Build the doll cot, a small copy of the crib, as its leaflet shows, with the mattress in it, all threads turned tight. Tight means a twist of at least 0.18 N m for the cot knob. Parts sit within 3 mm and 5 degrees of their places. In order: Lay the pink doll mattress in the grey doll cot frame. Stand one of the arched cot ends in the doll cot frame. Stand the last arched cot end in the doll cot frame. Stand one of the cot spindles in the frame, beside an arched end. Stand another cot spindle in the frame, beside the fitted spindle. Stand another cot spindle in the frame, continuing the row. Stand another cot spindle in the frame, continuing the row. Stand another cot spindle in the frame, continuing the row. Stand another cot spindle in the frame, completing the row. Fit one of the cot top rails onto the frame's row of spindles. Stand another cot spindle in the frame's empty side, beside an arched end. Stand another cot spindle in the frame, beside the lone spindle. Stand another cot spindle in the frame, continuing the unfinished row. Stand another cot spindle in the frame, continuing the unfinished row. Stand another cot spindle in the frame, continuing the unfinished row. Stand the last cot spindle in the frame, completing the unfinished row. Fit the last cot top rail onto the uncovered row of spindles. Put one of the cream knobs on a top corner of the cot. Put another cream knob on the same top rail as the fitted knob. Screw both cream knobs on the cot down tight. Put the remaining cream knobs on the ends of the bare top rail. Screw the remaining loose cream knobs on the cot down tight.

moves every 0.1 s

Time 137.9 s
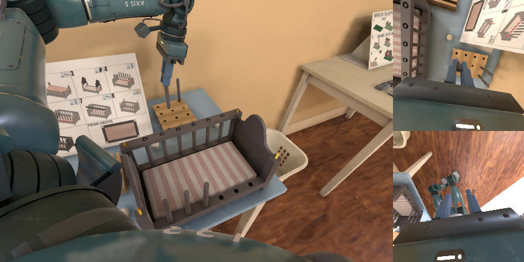C545 R621556258480597484564501423035e624521195 L478572372476597491461499592011e427518337 E536545

L529474446e503485496
L529474446e508482497
L530476446e512482498
L531485445e516484500
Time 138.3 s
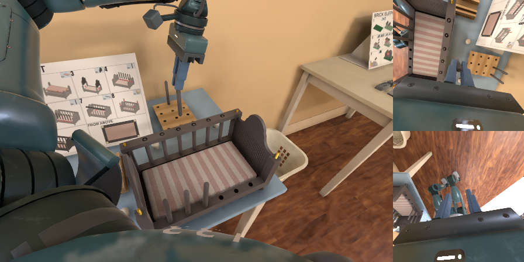C545 R621556258480597484564501423035e624521195 L488563352475596490461499592011e430511336 E536545

L531497444e521486501
L530514446e524490503
L529527449
L528534450
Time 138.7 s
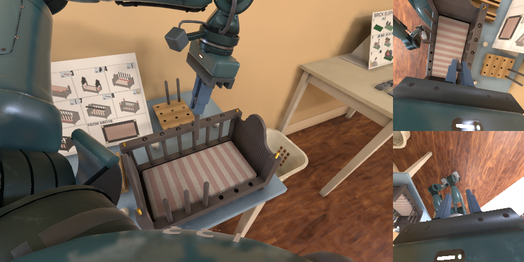C545 R621556258480597484564501423035e624521195 L501566327475596490461499592011e440507337 E536545

L528536449
L528535450
L526533455e546500502
L519532467
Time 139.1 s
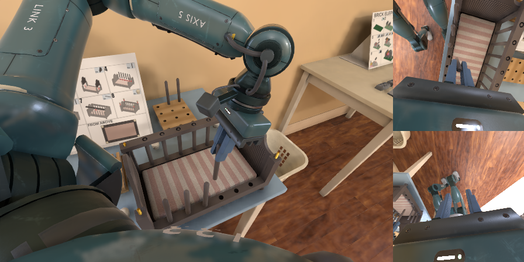C545 R621556258480597484564500423035e624521195 L512580307475596490461499592011e458507339 E536545

L510528482
L505518493
L502507497500500499500
L501501499
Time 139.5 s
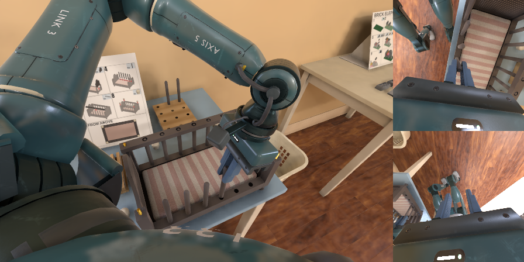C545 R621556258480597484564500423035e624521195 L514588302475596489461500592011e464509339 E536545

hold
hold
L501505501500500499500
L501509501501500498500
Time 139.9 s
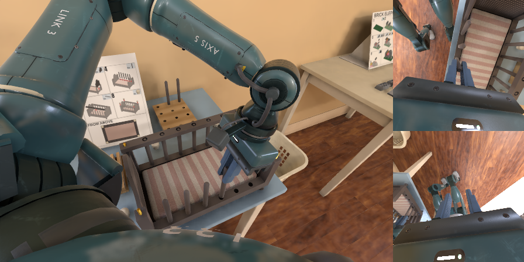C545 R621556258480597484564501423035e624521195 L515588302476597490461500592011e464509339 E536545

L500512500
L500513500
L500515500
L501515500
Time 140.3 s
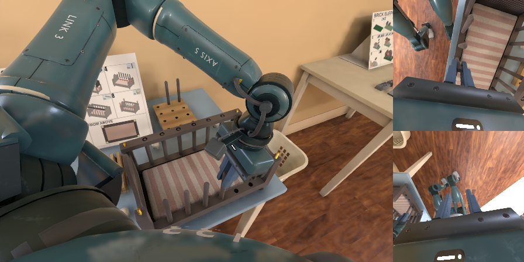C545 R621556258480597484564501423035e624521195 L515594302477597490461500592011e466512340 E536545

L500510500
hold
hold
L500500500500500500515
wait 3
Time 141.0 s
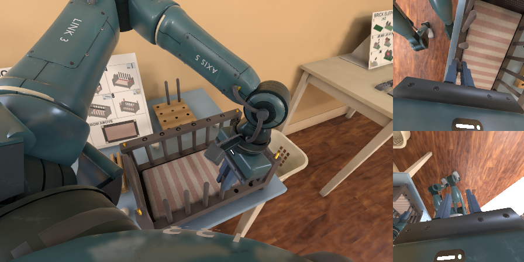C545 R621556258480597484564501423035e624521195 L515596302477597491461500592011e466513341 E536545

hold
hold
hold
hold
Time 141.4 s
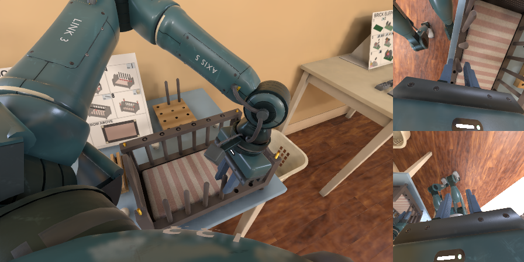C545 R621556258480597484564501423035e624521195 L515596302477597491461500592026e466513341 E536545

hold
hold
L500486500
L500471501
L499461503
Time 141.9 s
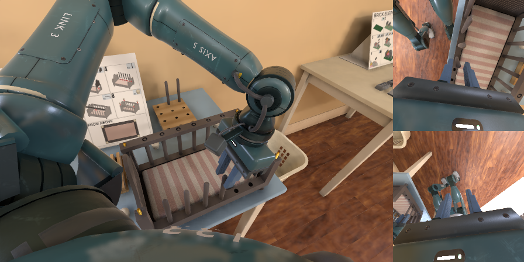C545 R621556258480597484564501423035e624521195 L515591302477597491461500592026e464511340 E536545

L497460508
L491471520500500499500e474489496
L486485533
L481498546500500499500
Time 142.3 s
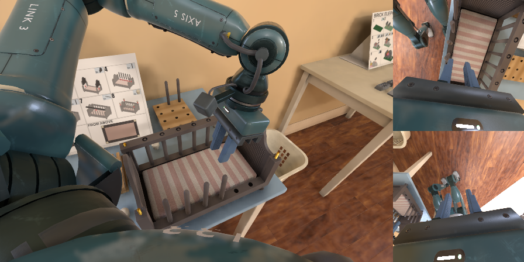C545 R621556258480597485564501423035e625521195 L511578313479597491461500592026e454507339 E536545

L478504555501500498500
L476507557502500497500
L477507557502500497500
L477507557502500497500e469512496
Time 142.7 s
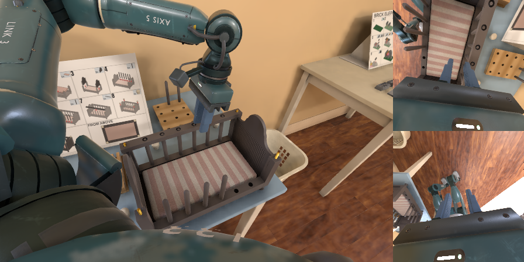C545 R621556258480597485564501423035e625521195 L501581337483598492460501592026e437514339 E536545

L477507557502500496500
L477507558503500496500
L477507558503500496500
L477507558502500497500
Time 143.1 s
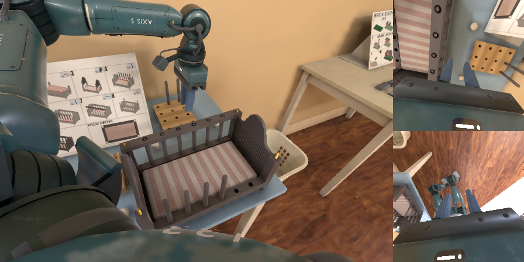C545 R621556258480597485564501423035e624521195 L492583361490599495460501592026e428519337 E536545

L477506558502500496500
L477507557503500496500e499505501
L477507558503500496500
L478506558503500497500
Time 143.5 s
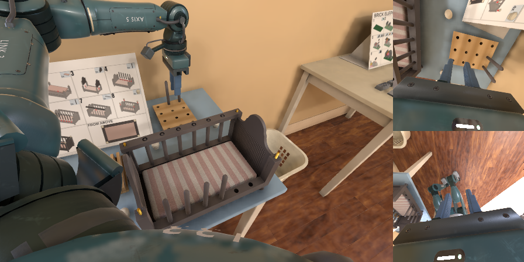C545 R621556258480597485564501423035e624521195 L482586385495600497460501592026e427522338 E536545

L478506558502500497500
L479506557502501497500
L479507554502501497500
L484508543502500498500
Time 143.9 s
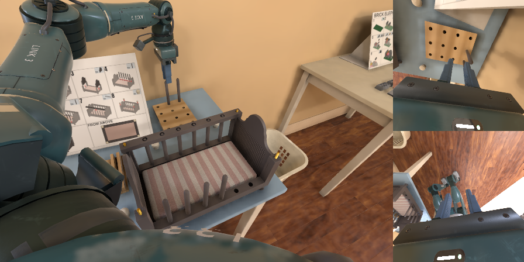C545 R621556258480597485564501423035e624521195 L472589408500600498461501592026e436527342 E536545

L490509531
L496506517
hold
L501500501
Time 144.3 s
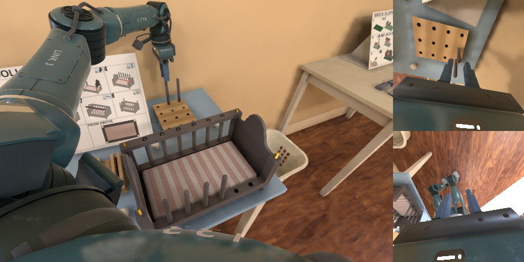C545 R621556258480597484564501423035e624521195 L471591414500600499461501592026e444530344 E536545

L501500501501500500500
hold
hold
hold
L499512500
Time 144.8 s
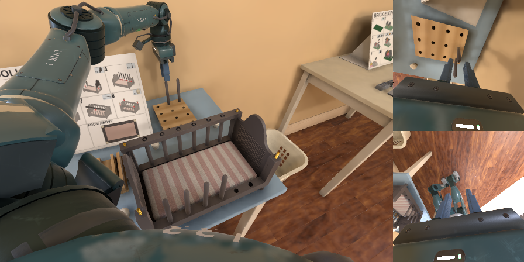C545 R621556258480597484564501423035e624521195 L471591414500600500460500592026e444530344 E536545

L498524501
L498529501
L500525501
L501515500
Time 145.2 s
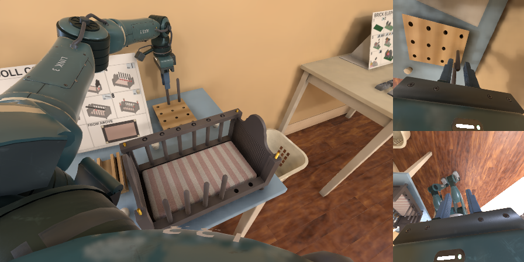C545 R621556258480597484564501423035e624521195 L470600415500600500460500592026e445535345 E536545

L500506500
hold
L500500500500500500474
L500500500
